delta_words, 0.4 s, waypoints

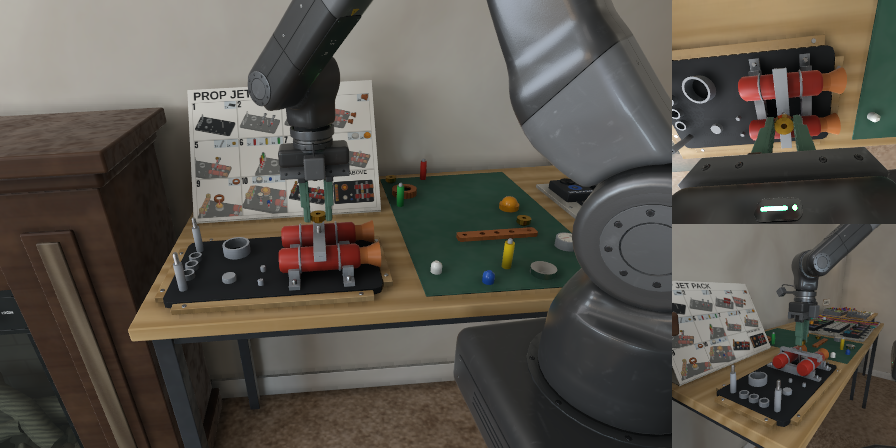R -45 323 679, 0 100 -1, 100 0 6, 26. Camera 1229, -2 45 89, 100 4 0

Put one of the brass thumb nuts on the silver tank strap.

R down 8 tipaway 0 close 26
